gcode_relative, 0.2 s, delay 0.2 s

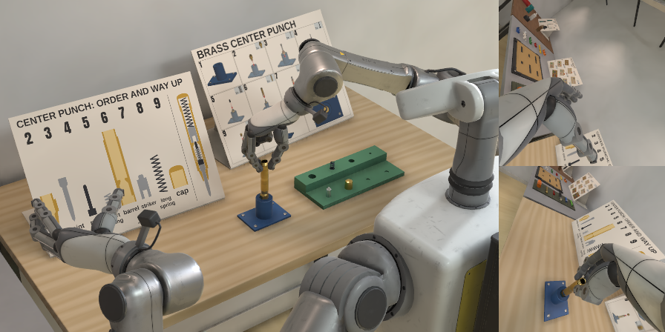R 586 -13 142, 4 0 -100, 60 80 2, 7, tips 17 39 133, 26 63 135, 6 62 135, -11 47 60. L 398 493 362, 91 -40 7, -41 -90 13, 104, tips 9 10 133, 25 -112 135, 6 -113 135, -11 -113 131. Base. Camera -581 886 1072, 68 -50 -54, -60 -80 -1

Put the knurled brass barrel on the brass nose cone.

T1 G91 G1 X0.0 Y0.0 Z0.0 A0.2 B0.2 C0.0 S0.0
T1 M100 (thumb) 0.0 -1.0 0.5
